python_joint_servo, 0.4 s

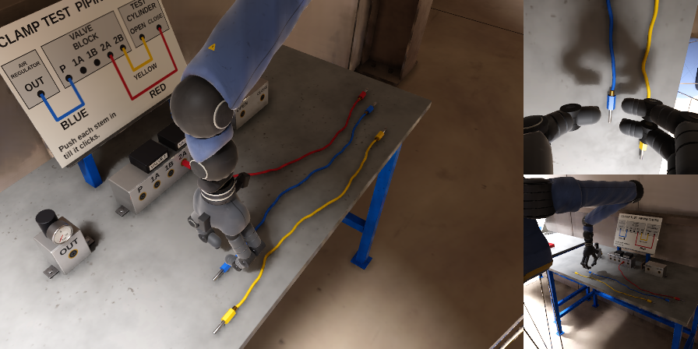R joints 91 14 -120 103 -61 -6 0, 651 22 56, 0 -1 -100, -100 4 0, 25, tips 0 -24 158, 15 23 160, -15 23 160. Torso joints 887. Base. Camera 311 398 807, 38 -57 -73, -83 -55 -1
arm.servo_j([1.582, 0.251, -2.100, 1.802, -1.063, -0.107, -0.005])
arm.gripper.move(0.025)
arm.move_thumb(0.000, -0.024, 0.158)
arm.move_index(0.015, 0.023, 0.160)
arm.move_middle(-0.015, 0.023, 0.160)
torso.move(0.887)
base.move(0.000, 0.000, 0.000)

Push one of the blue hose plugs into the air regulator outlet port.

arm.servo_j([1.552, 0.264, -2.116, 1.789, -1.029, -0.133, -0.025])
arm.gripper.move(0.024)
arm.move_thumb(0.000, -0.025, 0.159)
torso.move(0.885)
